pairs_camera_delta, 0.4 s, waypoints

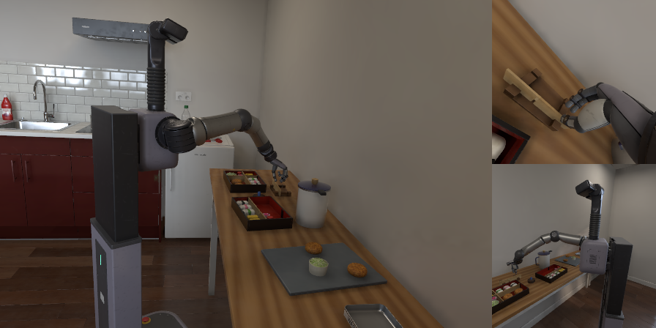R 160 78 1691, -9 96 25, 99 7 8, 13, tips 13 26 104, 20 52 105, 5 52 105, -8 34 56. Base. Camera 557, 7 -97 -25

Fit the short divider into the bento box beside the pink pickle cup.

position x=+0 y=+37 z=+15 rotation rx=+0.3 ry=-4.2 rz=-2.1 grip=+1 thumb thumb_x=+0 thumb_y=+0 thumb_z=+0 index index_x=+0 index_y=+0 index_z=+0 middle middle_x=+0 middle_y=+0 middle_z=+0 ring ring_x=+0 ring_y=+0 ring_z=+0
